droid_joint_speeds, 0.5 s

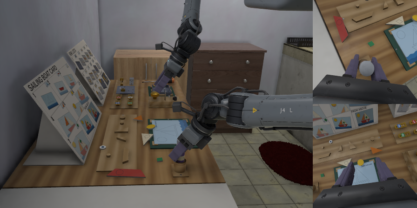R joints 63 69 -123 131 1 -62 -76, 339 -271 173, 54 -4 -84, -8 -100 0, 60. L joints -4 36 -60 110 6 -49 -152, 301 60 62, 44 -31 -85, -58 -81 0, 35. Torso joints 616. Base. Camera 423 813 508, -7 -93 -35, -100 6 2

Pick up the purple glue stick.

[0.02, 0.03, 0.04, -0.05, -0.11, 0.08, 0.06, 0.59, 0.00, 0.03, 0.01, 0.09, -0.02, -0.07, 0.02, 0.83, 0.000, 0.000, 0.000, 0.000]
